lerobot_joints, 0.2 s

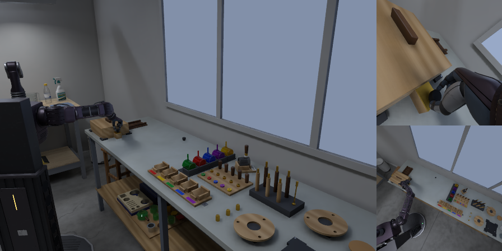R joints 83 41 -99 61 56 -57 69, 652 -331 73, 0 0 -100, 82 -57 0, 15, tips 12 20 104, 13 58 105, 5 38 58, -8 34 53, -18 34 47. Torso joints 642. Base. Camera -1334 -833 732, 95 -2 -31, -3 -100 -2
{"j1.pos": 83.0, "j2.pos": 41.4, "j3.pos": -99.2, "j4.pos": 61.4, "j5.pos": 56.5, "j6.pos": -57.4, "j7.pos": 69.4, "grip.pos": 19, "thumb_x.pos": 12.0, "thumb_y.pos": 19.9, "thumb_z.pos": 104.4, "index_x.pos": 12.6, "index_y.pos": 57.8, "index_z.pos": 105.2, "middle_x.pos": 5.4, "middle_y.pos": 37.5, "middle_z.pos": 58.3, "ring_x.pos": -8.0, "ring_y.pos": 34.3, "ring_z.pos": 52.7, "little_x.pos": -18.1, "little_y.pos": 33.7, "little_z.pos": 46.7, "t1.pos": 641.7, "forward.pos": 0.0, "left.pos": 0.0, "turn_left.pos": 0.0}

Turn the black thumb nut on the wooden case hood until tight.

{"j1.pos": 83.0, "j2.pos": 41.4, "j3.pos": -99.2, "j4.pos": 61.3, "j5.pos": 56.5, "j6.pos": -57.5, "j7.pos": 69.3, "grip.pos": 23, "thumb_x.pos": 8.1, "thumb_y.pos": 17.9, "thumb_z.pos": 104.4, "index_x.pos": 16.7, "index_y.pos": 59.8, "index_z.pos": 105.2, "middle_x.pos": 5.4, "middle_y.pos": 37.5, "middle_z.pos": 57.9, "ring_x.pos": -8.1, "ring_y.pos": 34.3, "ring_z.pos": 52.9, "little_x.pos": -17.9, "little_y.pos": 33.8, "little_z.pos": 46.7, "t1.pos": 641.7, "forward.pos": 0.1, "left.pos": 0.2, "turn_left.pos": 0.0}
